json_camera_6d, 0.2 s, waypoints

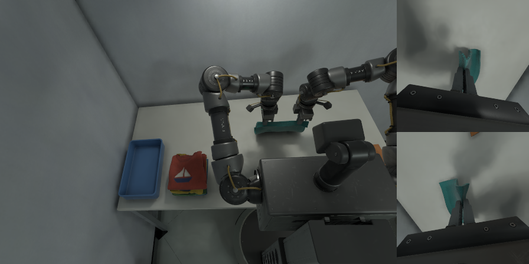R 491 -54 1054, 15 55 82, -6 83 -55, 6. L 331 -50 1078, 14 56 82, 6 -83 56, 4. Base. Camera 1074, -14 -55 -83
{"right": {"position": [0.491, -0.054, 1.054], "rotation": [0.987, -0.029, -0.155, -0.062, 0.833, -0.549], "gripper": 0.006}, "left": {"position": [0.331, -0.050, 1.078], "rotation": [-0.988, 0.030, 0.149, 0.059, -0.829, 0.555], "gripper": 0.004}, "base": [0.000, 0.000, 0.000]}

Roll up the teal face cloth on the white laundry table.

{"right": {"position": [0.487, -0.060, 1.026], "rotation": [0.987, -0.037, -0.154, -0.057, 0.823, -0.565], "gripper": 0.007}, "left": {"position": [0.326, -0.056, 1.049], "rotation": [-0.989, 0.034, 0.144, 0.054, -0.822, 0.567], "gripper": 0.001}, "base": [0.000, 0.000, 0.000]}
